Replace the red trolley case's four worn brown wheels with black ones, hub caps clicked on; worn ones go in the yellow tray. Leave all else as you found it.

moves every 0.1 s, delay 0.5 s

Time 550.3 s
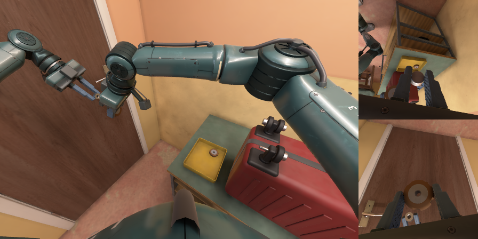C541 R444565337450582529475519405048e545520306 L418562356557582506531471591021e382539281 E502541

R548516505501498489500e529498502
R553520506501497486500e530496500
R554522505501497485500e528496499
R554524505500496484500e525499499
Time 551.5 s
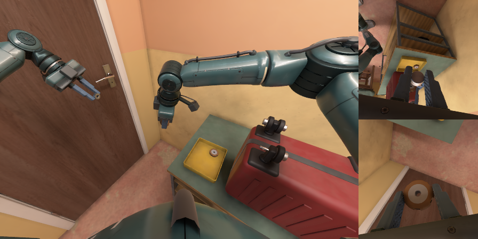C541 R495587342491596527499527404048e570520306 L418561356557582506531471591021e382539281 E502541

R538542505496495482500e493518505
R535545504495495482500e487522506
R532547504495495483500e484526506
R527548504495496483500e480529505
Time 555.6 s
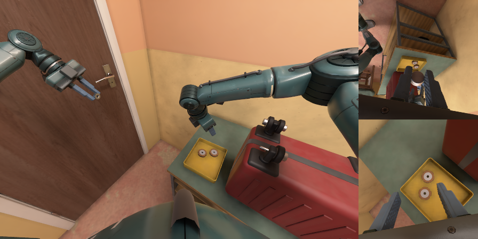C541 R535587344543586528545506411062e578518304 L418562356557582506531471591021e382539281 E502541

R499444498503491501500e508478484
R499445499503492501500e507480484
R499445499503491501500e505481484
R500445499503491501500e505482484
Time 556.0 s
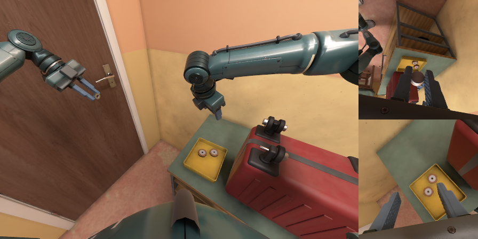C541 R534567344538586535554510416062e583507298 L418561356557582506531471591021e382539281 E502541

R500444499504491501500e503483485
R500444499504491500500e501483486
R500445499504491500500e499484486
R500445499504492500500e497485487
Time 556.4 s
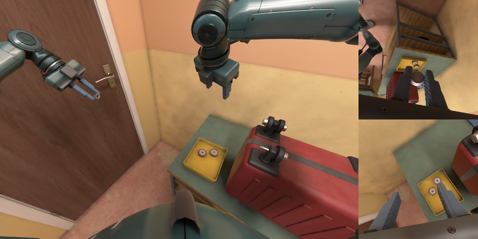C541 R534544343532585543564515424062e586498291 L418561356557582506531471591021e382539281 E502541

R500445499504492500500e494485488
R500444500504491500500e492485488
R501444501504491500500e490486489
R502445503504492500500e488486490
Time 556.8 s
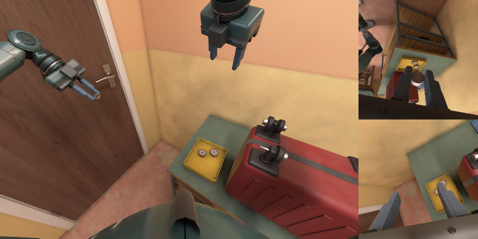C541 R534521343524583551573519435062e587491285 L418562356557582506531471591021e382539281 E502541

R503445504505492500500e485486490
R505456508505492500500e489490493
R508475513505492500500
R509491515503495499500
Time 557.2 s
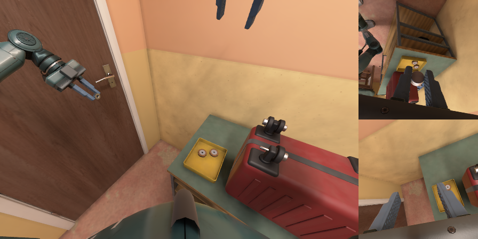C541 R534494342516579559581523447062e584485280 L418561356557582506531471591021e382539281 E502541

R506499509502498499500
R501500503501499500500
hold
hold
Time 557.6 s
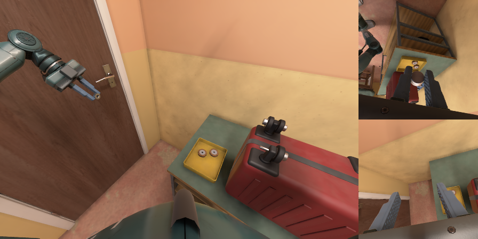C540 R536477345510576564586526456062e580481277 L418562356557582506531471591021e382539281 E502541

R500501500 B499498499
B497494497
B493488495
B490481492
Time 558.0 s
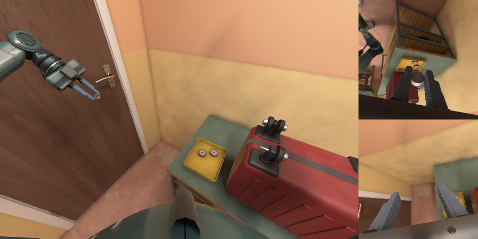C541 R537476348508574566588526461062e581482278 L418562356557582506531471591021e382539281 E502541

B486475489
B484471486
B482468485
B481465484
